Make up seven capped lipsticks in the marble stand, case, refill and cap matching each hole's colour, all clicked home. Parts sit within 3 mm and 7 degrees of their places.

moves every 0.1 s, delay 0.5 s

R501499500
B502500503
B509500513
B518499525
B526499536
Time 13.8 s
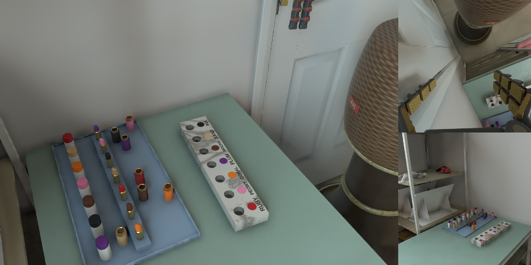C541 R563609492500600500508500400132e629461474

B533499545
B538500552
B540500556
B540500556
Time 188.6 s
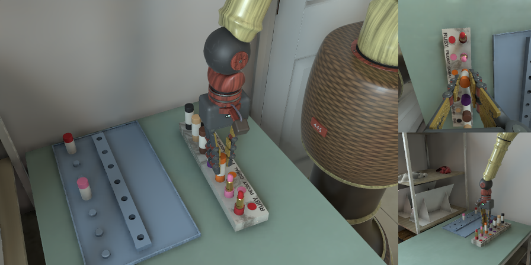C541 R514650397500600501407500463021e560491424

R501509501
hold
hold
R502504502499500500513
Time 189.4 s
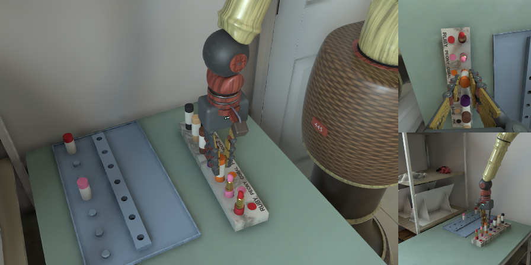C541 R513651397500600501407501463021e559492423

hold
hold
hold
hold
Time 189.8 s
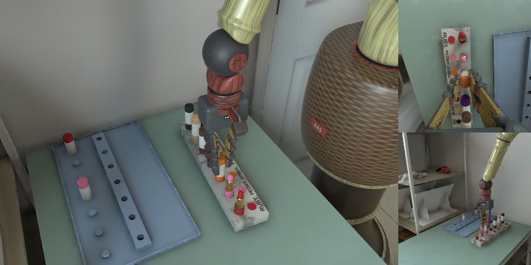C541 R514651397501600501407501463024e559491423

hold
R500488501
R500477501
R499469501
R498471502
R483478500
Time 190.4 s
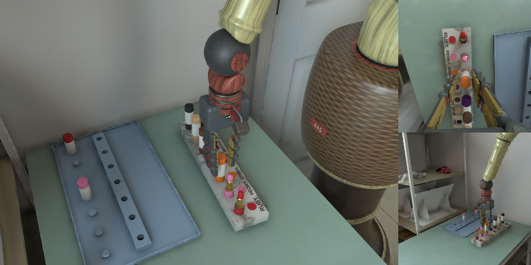C541 R514651398500600500407500463034e560491424

R468487498
R455494496
R448497495
R445499495
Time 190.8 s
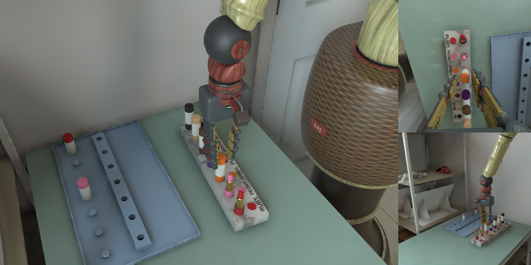C541 R514643398500600500407500463034e564486426

R446500495
R446502496
R446503496
R446505496
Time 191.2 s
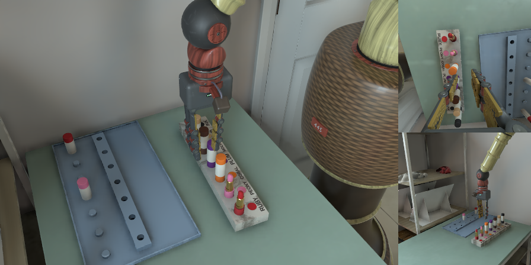C541 R502637396501600500407501463034e560487427

R446506496
R447508495
R448510495
R452514496
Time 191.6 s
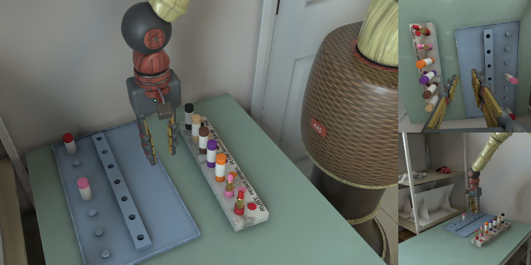C541 R478638393501600500407501463034e547497425

R459516497
R473516498
R486514499
R496507500
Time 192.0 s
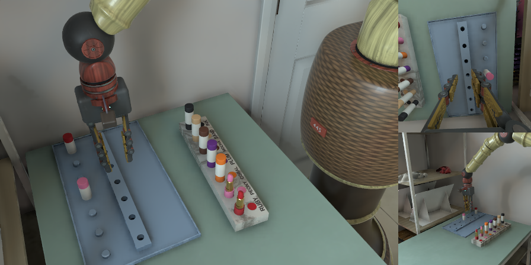C541 R455641391502600500407502463034e534511423

hold
hold
hold
hold
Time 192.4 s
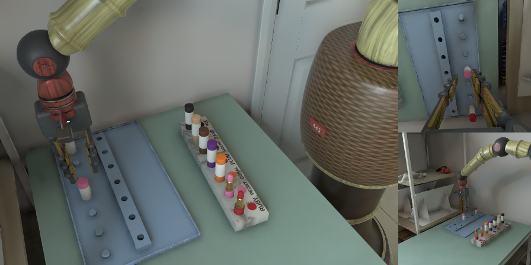C541 R437648389502600500407502463034e523528422

hold
R501499500
hold
hold
